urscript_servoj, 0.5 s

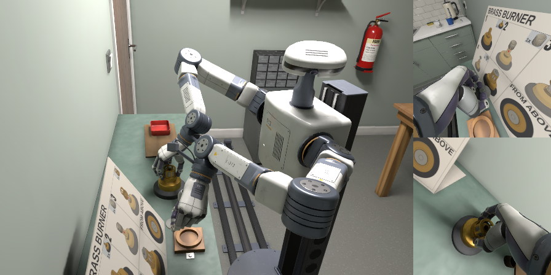R joints 117 35 -118 128 -118 71 -77, 479 -98 69, 0 1 -100, 100 -5 0, 43, tips 15 17 124, 24 75 125, 6 76 125, -9 40 62, -21 40 56. L joints 110 44 -103 121 64 -104 155, 541 218 138, 42 -12 -90, -27 -96 0, 3, tips 18 -33 106, 18 -58 108, 6 -45 63, -10 -43 56, -22 -42 51. Torso joints 616. Base. Camera 687 856 772, -29 -82 -49, -95 31 5
servoj([2.0448, 0.6100, -2.0530, 2.2376, -2.0617, 1.2461, -1.3516]) # right
rq_move(141) # right
set_thumb([0.015, 0.017, 0.124]) # right
set_index([0.024, 0.075, 0.125]) # right
set_middle([0.006, 0.076, 0.125]) # right
set_ring([-0.009, 0.040, 0.062]) # right
set_little([-0.021, 0.040, 0.056]) # right
servoj([1.9168, 0.7654, -1.8036, 2.1117, 1.1085, -1.8222, 2.7073]) # left
rq_move(246) # left
set_thumb([0.018, -0.033, 0.106]) # left
set_index([0.018, -0.058, 0.108]) # left
set_middle([0.006, -0.045, 0.063]) # left
set_ring([-0.010, -0.043, 0.056]) # left
set_little([-0.022, -0.042, 0.051]) # left
set_torso([0.616])
set_base([0.000, 0.000, 0.0000])

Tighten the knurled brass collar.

servoj([1.9983, 0.2758, -2.0123, 1.9025, -1.5601, 1.7402, -0.4751]) # right
rq_move(181) # right
set_thumb([0.020, 0.063, 0.107]) # right
set_index([0.021, 0.052, 0.119]) # right
set_middle([0.005, 0.052, 0.117]) # right
set_ring([-0.009, 0.040, 0.058]) # right
set_little([-0.021, 0.040, 0.053]) # right
servoj([1.9170, 0.7668, -1.8033, 2.1134, 1.1086, -1.8219, 2.7074]) # left
rq_move(255) # left
set_thumb([0.018, -0.037, 0.105]) # left
set_index([0.019, -0.053, 0.105]) # left
set_ring([-0.010, -0.042, 0.056]) # left
set_little([-0.021, -0.041, 0.052]) # left
set_base([0.000, 0.000, -0.0001])
